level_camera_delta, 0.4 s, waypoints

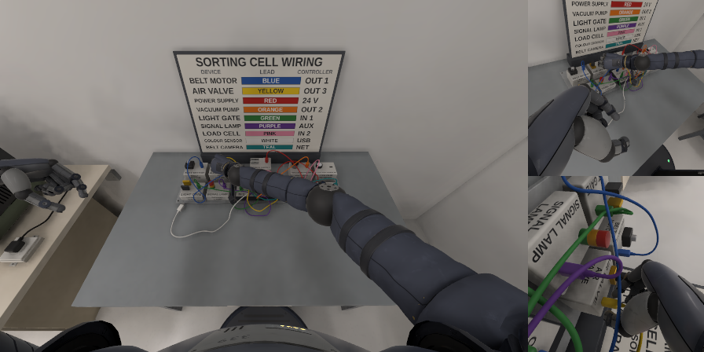R -166 608 562, 11 61 78, -98 -4 17, 11, tips 14 28 124, 15 66 125, 7 43 72, -10 41 63, -22 39 56. L -409 338 215, 64 65 -40, -34 -23 -91, 16, tips 15 -25 124, 15 -68 125, 7 -43 74, -10 -40 66, -22 -39 59. Base. Head 0 50. Camera 1495, 0 77 64, 100 0 0

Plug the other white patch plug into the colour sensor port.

R499474475500500500501t501498500i500500500m500500502r500500503l501500503 L505527516504467506502t500501500i500498500m500500500r500500500l501500499 B500500500
